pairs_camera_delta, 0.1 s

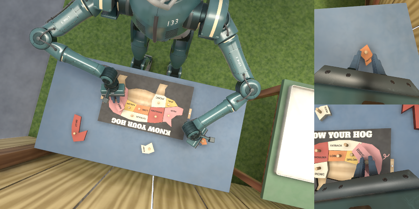R -213 -21 1156, -1 51 86, -100 0 -1, 12. L 234 187 1164, 42 36 84, -57 82 -7, 32. Base. Camera 1245, 1 -8 -100

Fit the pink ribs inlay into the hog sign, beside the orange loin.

R: position x=+23 y=+6 z=+0 rotation rx=+0.1 ry=-0.2 rz=-9.5 grip=-5 | L: position x=+3 y=+2 z=+8 rotation rx=-0.1 ry=+0.0 rz=-0.3 | base forward=+0 left=+0 turn_left=+0.0
